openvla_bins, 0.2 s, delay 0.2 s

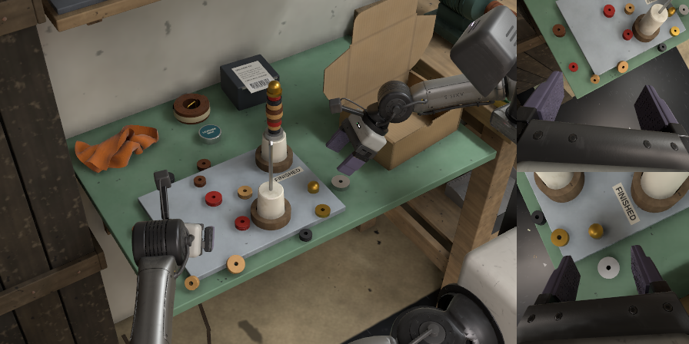R 182 -34 1614, -61 66 43, -24 -68 70, 68. L -137 112 1285, 7 2 100, 100 5 -7, 94. Base. Camera 1989, -1 -72 -69

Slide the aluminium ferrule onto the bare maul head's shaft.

127 134 135 127 132 137 184 128 128 128 128 128 128 255 128 128 128
